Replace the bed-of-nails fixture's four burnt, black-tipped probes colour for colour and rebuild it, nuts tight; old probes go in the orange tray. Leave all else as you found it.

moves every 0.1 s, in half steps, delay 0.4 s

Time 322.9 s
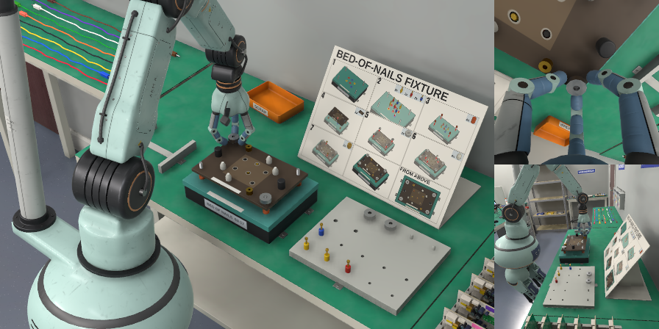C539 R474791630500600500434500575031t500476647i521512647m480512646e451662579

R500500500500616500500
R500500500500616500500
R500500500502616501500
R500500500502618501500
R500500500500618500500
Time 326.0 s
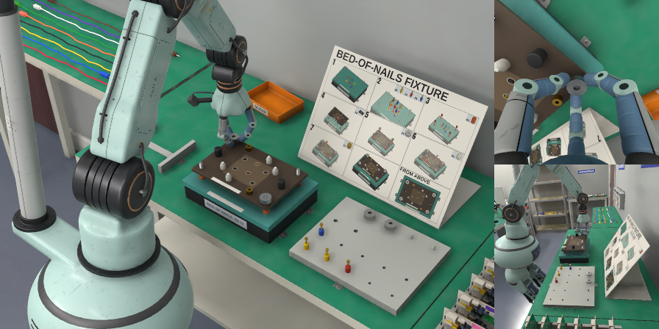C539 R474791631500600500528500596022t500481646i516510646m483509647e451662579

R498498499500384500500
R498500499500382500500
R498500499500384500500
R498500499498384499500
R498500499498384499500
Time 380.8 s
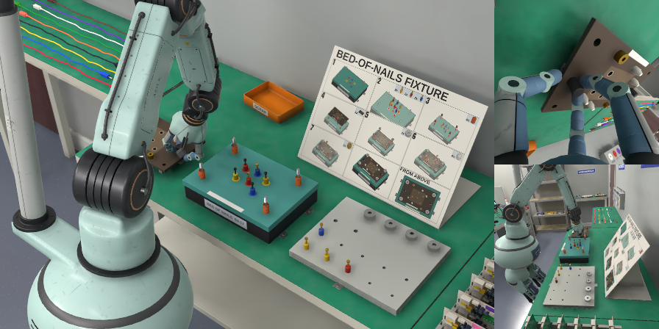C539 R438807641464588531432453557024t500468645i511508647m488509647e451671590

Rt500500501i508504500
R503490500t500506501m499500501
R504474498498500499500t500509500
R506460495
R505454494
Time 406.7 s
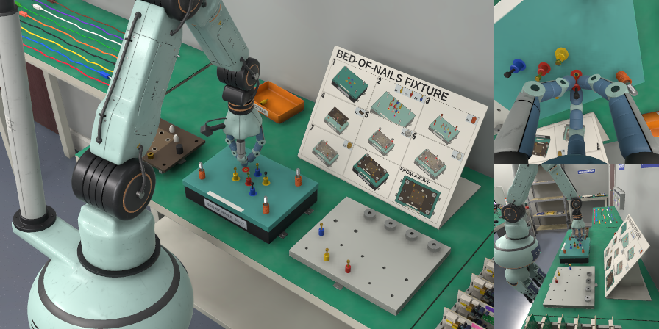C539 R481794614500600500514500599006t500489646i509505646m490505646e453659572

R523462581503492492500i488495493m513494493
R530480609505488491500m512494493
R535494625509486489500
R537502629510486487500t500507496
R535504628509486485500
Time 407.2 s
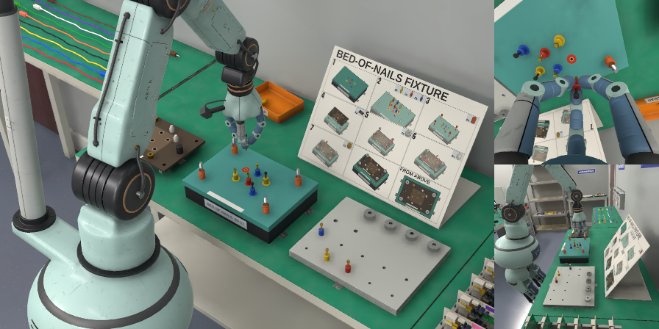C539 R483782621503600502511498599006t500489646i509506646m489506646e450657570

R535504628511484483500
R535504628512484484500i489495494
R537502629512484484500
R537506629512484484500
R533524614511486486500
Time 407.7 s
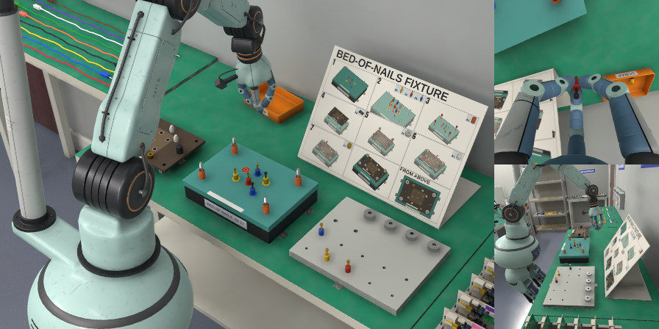C539 R493781658515598510496490599007t500488646i509506646m489506646e454670587

R526544594509488489500
R518566565507490490500
R512582540507492490500
R505574519
R502550507504498495500
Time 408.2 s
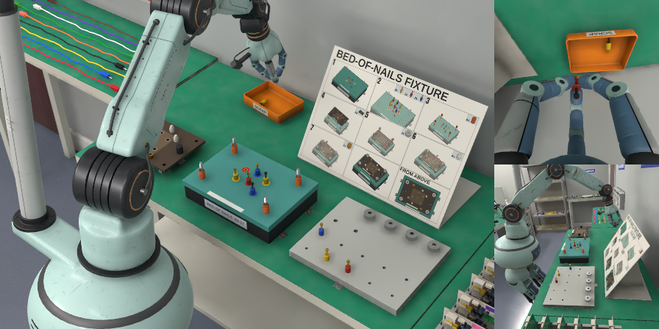C539 R502785690524595521482484597007t500488646i509506646m489506646e457690603

R500526500502498497500
hold
hold
hold
R502518501
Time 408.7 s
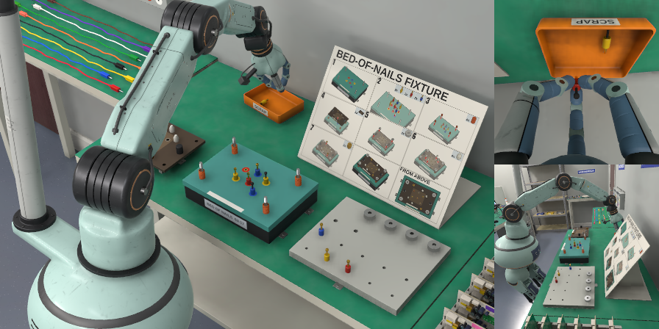C539 R504800696528593525477482596007t500488646i509506646m490506646e458701608

R502534501
R503540500
R501536498
R500528500
R500518500
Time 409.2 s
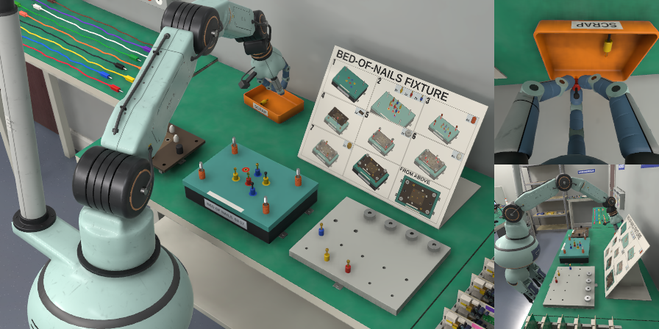C539 R504804696528593525477481595007t500488646i509506646m490506646e458704609

hold
hold
R500500500
hold
Rt500505498i491497496m509495496
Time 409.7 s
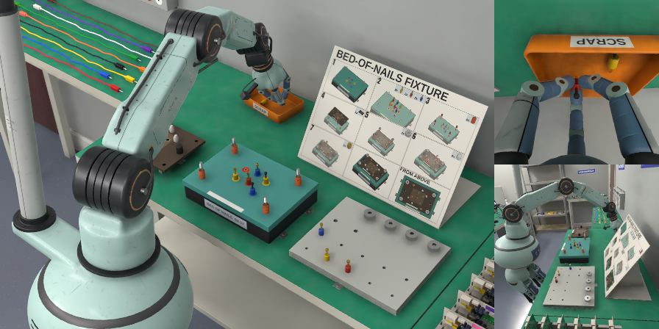C539 R504811695528593525477481595007t500488646i509506646m490506646e459707610

Rt500502500i497499499m503498499
R500500500500498500500t500499500i501500500m499501500
Rt500497500i503501500m498502500
R500500500498498499500t500495499i504502499m496503499
R500500500498496499500t500494499i506504499m495503499
R500498500t500496500i505503500m496502500
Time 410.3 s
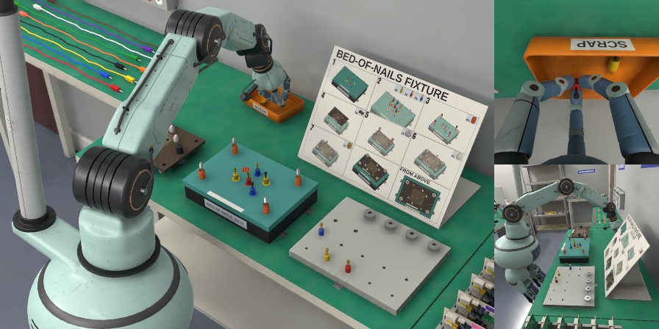C539 R504811696528593525476481595009t500487647i510506647m488506647e459707610

R500488500
R500476500
R500466500
R501456498
R499450492499500502500
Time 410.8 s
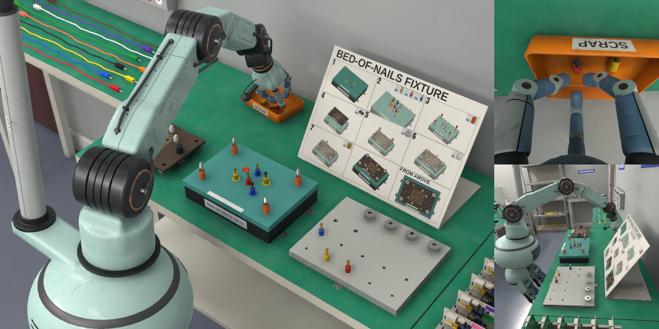C539 R504810696528593525474482595021t500481646i516509646m484509646e459707610

R496450479
R492452448498500503500
R488454415498498503500
R484464389495498504500
R481476377494498505500
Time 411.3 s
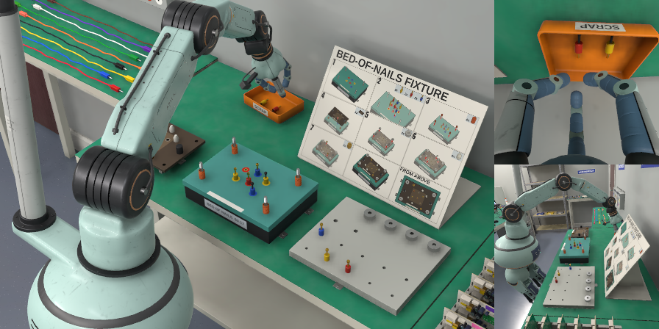C539 R504798693528593525474482595022t500481646i517510646m483509646e458698607

R481482374492498507500
R483482371492498507500
R492482370492498507500
R501484372492498507500
R512486373490498507500
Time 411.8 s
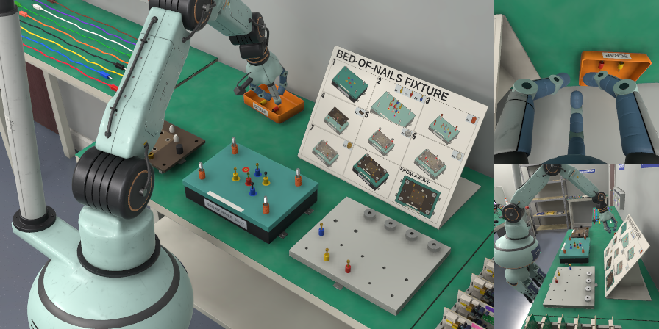C539 R500789665524595522473485595022t500481646i517510646m483509646e456674590

R523488372490498507500
R535490376491498508500
R545490376491496508500
R550490377491496508500
R547492380490498507500
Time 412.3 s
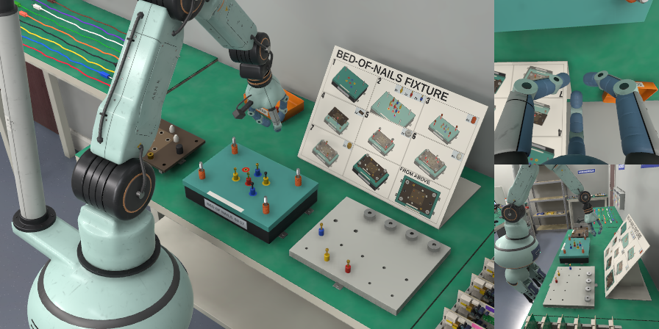C539 R501785630518597516472489595022t500481646i517509646m483509646e455660572

R548494378490498507500
R548498378491498508500
R548504378492498507500
R550508377491496505500
R548516378491496505500
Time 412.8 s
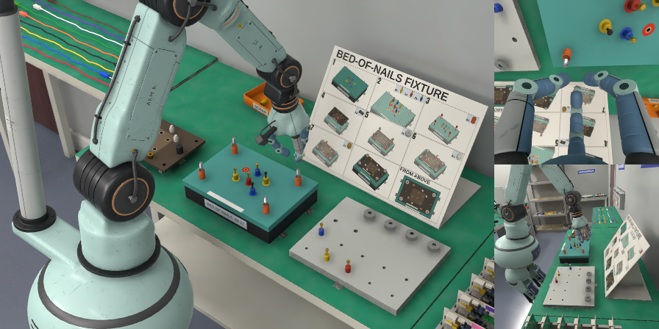C539 R513783597511599510469494595022t500481646i517509646m483509646e459655558

R547522380492498507500
R548526378494498505500
R549530381494498505500
R545542393494498505500
R537554410
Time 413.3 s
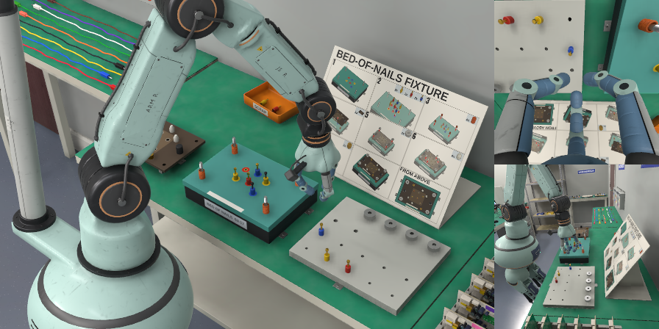C539 R526785564504600505467497594022t500481646i517509646m483509646e468657549

R524558443494500501500
R512556471
R505550491
R501542498
R500536500
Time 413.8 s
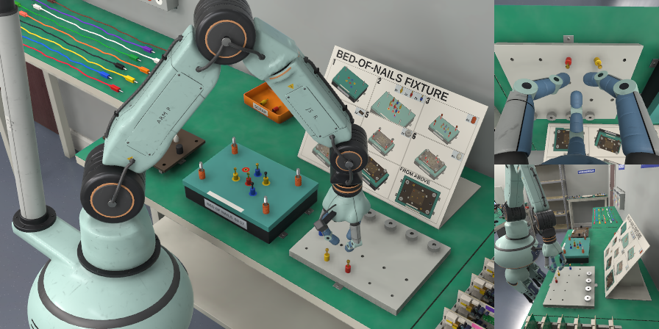C539 R535797539500600501466499594022t500481646i517509646m483509646e482665540

R500530500
R500522500
R502514501
R500508500
hold
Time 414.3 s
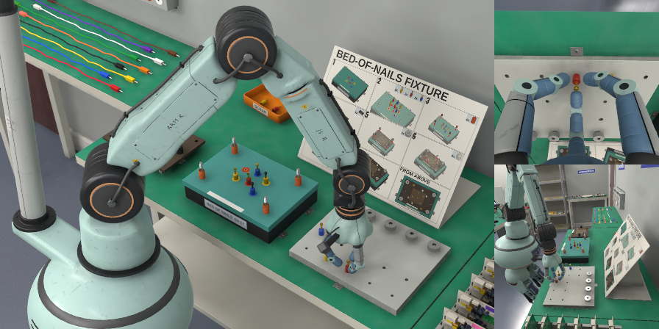C539 R536809537500600500466500594022t500481646i517509646m483509646e490672540

hold
hold
Rt500504500i496498500m504498500
R502500501500502500500
Rt500504500i496498500m504498500
R500500500500502500500t500504500i496498500m505498500
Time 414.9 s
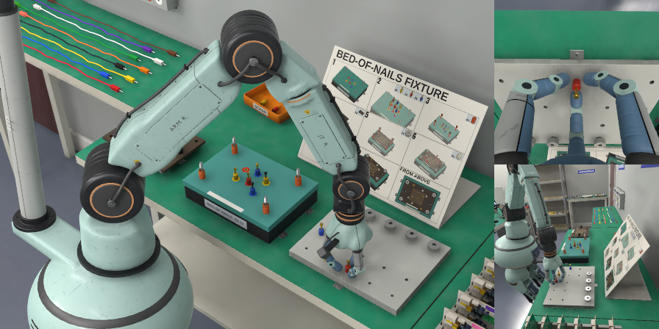C539 R536810537500600500466500594022t500481646i517509646m483509647e491673540

Rt500504500i496498500m504498500
R500500500500502500500t500504500i496497500m505497500
R500500500500504500500t500500499i499499499m501499499
Rt500503498i495497497m505497497
R500496500t500506496i491495494m509495494
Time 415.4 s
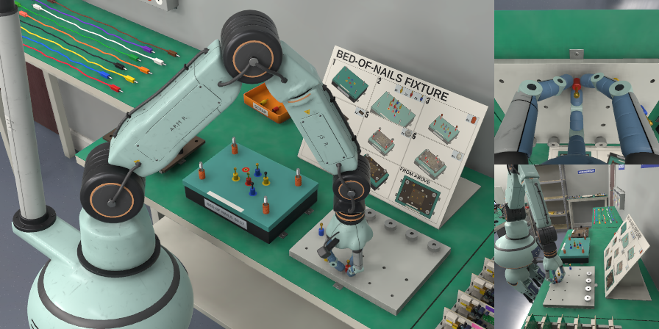C539 R536810538500600500467500595010t500487646i512507647m489507647e491673540

R500490500t500508496i489494493m511494493
R500482500i490494494
R500472500i490495495
R500460500m510495495
R499452502
